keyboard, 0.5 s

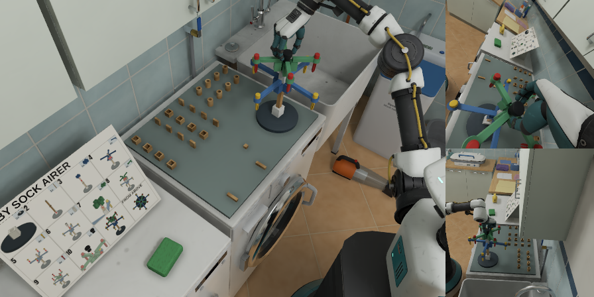R 203 740 964, 0 100 0, -87 0 -49, 36, tips 15 21 124, 24 72 125, 6 71 125, -10 40 66, -21 39 60. Base. Camera 1901, 0 79 62, 100 0 0

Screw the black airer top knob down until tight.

> e4 x8 thumb 0 0 1 index 0 -4 0 middle 0 -3 0
